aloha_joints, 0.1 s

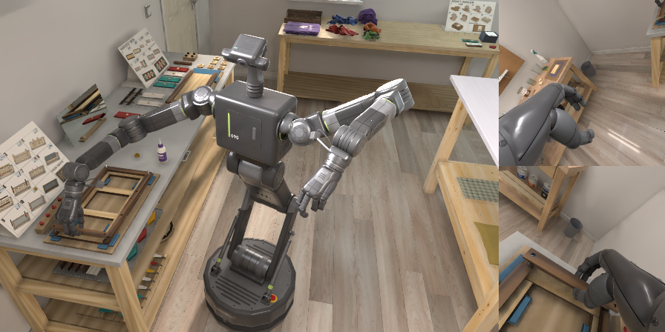R joints 60 48 -57 59 79 -52 -17, 614 -390 68, 0 1 -100, 94 34 0, 17, tips 15 30 124, 24 62 125, 7 62 125, -9 36 61, -21 39 54. L joints 27 128 -19 118 -50 49 172, 333 395 362, 0 0 -100, -95 30 0, 46, tips 15 -16 124, 24 -77 125, 6 -77 125, -10 -40 66, -22 -39 60. Torso joints 385. Base. Camera 1093 636 1119, -68 -40 -62, -52 85 1
[0.473, 2.233, -0.329, 2.064, -0.864, 0.850, 3.005, 0.48, 0.015, -0.016, 0.124, 0.024, -0.077, 0.125, 0.006, -0.077, 0.125, -0.010, -0.040, 0.066, -0.022, -0.039, 0.060, 1.056, 0.832, -1.002, 1.031, 1.378, -0.915, -0.298, 0.18, 0.015, 0.030, 0.124, 0.024, 0.062, 0.125, 0.007, 0.062, 0.125, -0.009, 0.036, 0.061, -0.021, 0.039, 0.054, 0.385, 0.000, 0.000, 0.000]

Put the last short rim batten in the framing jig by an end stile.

[0.473, 2.233, -0.329, 2.064, -0.864, 0.850, 3.005, 0.48, 0.015, -0.016, 0.124, 0.024, -0.076, 0.125, 0.006, -0.077, 0.125, -0.010, -0.040, 0.066, -0.021, -0.039, 0.059, 1.050, 0.831, -1.001, 1.025, 1.380, -0.909, -0.304, 0.02, 0.017, 0.047, 0.119, 0.023, 0.055, 0.123, 0.006, 0.054, 0.121, -0.010, 0.036, 0.061, -0.021, 0.039, 0.054, 0.385, 0.000, 0.000, 0.000]
